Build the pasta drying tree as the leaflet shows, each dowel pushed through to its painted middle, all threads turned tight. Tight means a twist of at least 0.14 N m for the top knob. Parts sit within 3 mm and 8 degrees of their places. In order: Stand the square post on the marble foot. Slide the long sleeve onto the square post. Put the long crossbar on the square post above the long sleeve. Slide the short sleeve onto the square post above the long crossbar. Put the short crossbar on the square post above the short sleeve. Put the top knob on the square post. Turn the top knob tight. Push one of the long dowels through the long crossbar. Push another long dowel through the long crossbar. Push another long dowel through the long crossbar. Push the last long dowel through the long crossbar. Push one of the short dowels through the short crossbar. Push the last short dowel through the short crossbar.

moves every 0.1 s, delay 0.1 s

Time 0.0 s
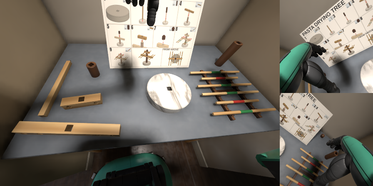C556 R591501309500600500482500598096t515488623i521606624m504606625r487607622l472604602e622499220 L504516316500600500519500402096t515512623i521394624m504394625r487393622l472396602e429486267 E488536

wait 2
Ri501500500r500489501l500498501
Ri502500500m501500500r500458494l502476507
Ri502500500m502500500r502437467l506446496
Rm502500500r503450448l507440468
Rl505463455
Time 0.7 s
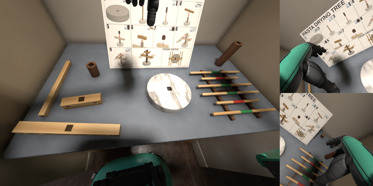C556 R591501309500600500482500598096t515488623i523605624m505606625r489549602l476561605e622499220 L504516316500600500519500402096t515512623i521394624m504394625r487393622l472396602e429486267 E488536

Rr501497480l501490465
Rl500500486
Ri500498501r500501495l500501494 Lm500501500r500501500
R498501501501498500500t500506501i500491501m500494500 L502502504500502502500t500494501i500506501m500506500r500506500l500504502
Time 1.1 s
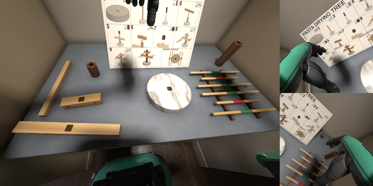C556 R591501309500600500482500598096t515488623i523605624m506606625r490539570l478538562e622499220 L504516316500600500519500402096t515512623i521394624m504394625r487393622l472396602e429486267 E488536

R496504503502495500500t500511501i500486501m500488500 L504505510501506506500t500489501i500511501m500512500r500512500l500509504
R492509506503491499500t500512501i501488500m500488500 L502511518500511512500t500489501i500512501m500512500r500512500
R489512508504487499500t500513500i501490500m500488500 L497516525497514517500t500488500i500512500m500512500r500512500l500504502
R485515510504484499500t500512500i500489500m500488500 L485516530493514521500t500488500i500511500m500512500r500512500l501506503
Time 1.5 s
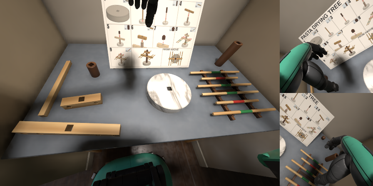C556 R589504311501600503474497596077t515500624i524591626m506594625r490540566l478539560e624503223 L504519322489599500509501400079t515501624i521407626m504406625r488406622l472404606e433488269 E488536

R483516512505482499500t500513500i500489500m500488500 L472511531490514524500t500488500i500511500m500512500r500512500l501510503
R482518512504481499500t500513500i500489500m500488500 L463496528490514524500t500488500i500511500m500512500r500512500l500515502
R481517511504481499500t500511500i500488500m500488500 L459480523491515522500t500489500i500511500m500512500r500512500l500514501
R480516509503481498500t500510500i500494500m500488500 L463461517494516519500t500490500i500512500m500512500r500512500l500511500e503487491
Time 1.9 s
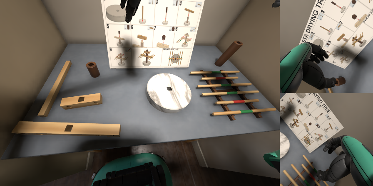C556 R582511315501600509451493587047t515516624i524577626m506579625r490540566l479539560e627510229 L492520333458590493491488401049t515486624i521422626m504422625r488422622l473418609e437489270 E488536

R478516508503481498500t500507500i500494500m500495500 L469448511497517516500t500491500i500512500m500512500r500512500l500512500e503482487
R477516508502480498500t500503500m500496500 L477439505501517515500t500491500i500506500m500505500r500505500l500510500e505479485
R477516507501480498500t500499500i500498500m500499500 L482436500503515515500t500498500m500501500r500504500l500505500e506480484
R476514506499480498500t500506499i499496499m500495499r500500499l500500499 L486435493504513514500t500492498i500506498m500503499l500503500e507478482
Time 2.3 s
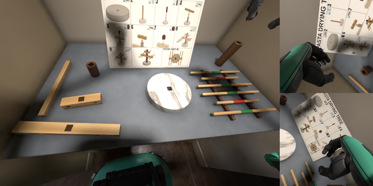C556 R573517319501599513429492570031t515523624i524569626m506570625r490540566l479539560e628516239 L480499338438579502472481406026t515474625i521433626m504433625r488433622l472432609e439481265 E488536

R475513504498481498500t500502500i500500499m500499500r499500500l501500500 L488435486504511512500t500498500i500502500m500503500l500501500e506478480
R473513503497481499500i500501500r499500500e485546560 L492436479504511509500t500494499i500503499m500502499e505479479
R471512502496481499500r500500501 L497438474504512506500t501485496i500508498m500504499e505480478
R469510499495482499500 L503441471504513504500t500498500i500501500m500501500e505482478
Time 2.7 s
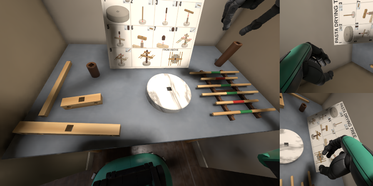C556 R563523321500600510413496548028t515525624i524569625m506568625r490540566l479539560e623532260 L475473332429568517460481410017t515469624i521437625m504436625r488435622l472433609e441473257 E488536

R466509495494483499500 L507446469504513502500t501493498i500504499m500503499e505483479
R462510492495486499500 L509456472504512501500t499509503i500494502m500498501e504487482
R458513489496489500500 L508467478503510500500
R455516487497493500500r500500499 L505480487502507500500t499507502
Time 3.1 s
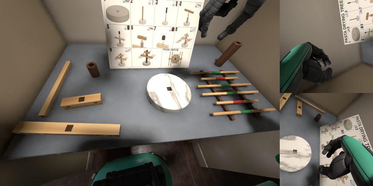C556 R549527319501600503404500528029t515525624i524569625m506568625r490540567l479539560e614538274 L478453321431565534445485418013t515466624i521438625m504437625r488435622l472433609e443467250 E488536

R453518484 Li500499500
R456523483499499501500
R460530485
R469538490
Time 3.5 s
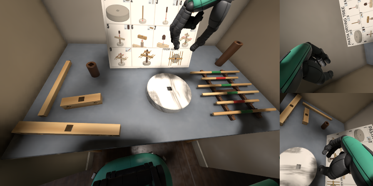C556 R531535313500600500403500524029t515525624i524569625m506568625r490540566l479539560e609542279 L479449319433564537442486420019t515470625i521436625m504436625r488435622l472433609e444466249 E488536

R478545495
R489548501
R496547506
R501540508
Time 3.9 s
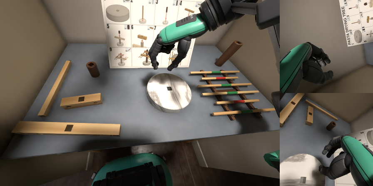C556 R523554312500600500403500524029t515525624i524569625m506568625r490540566l479539560e611549274 L479449319433564537442486420019t515470625i521436625m504436625r488435622l472433609e443466249 E488536

R502530507
R502518505
R501508502
hold
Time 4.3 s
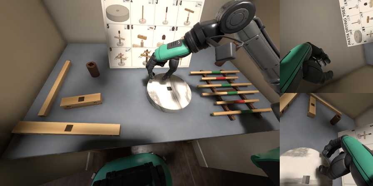C556 R523565314500600500403500524029t515525624i524569625m506568625r490540566l479539560e612551271 L479449319433564537442486420019t515470625i521436625m504436625r488435622l472433609e443466249 E488536

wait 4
R500499500
hold
R500499500
hold
hold
R500498499 L500498499
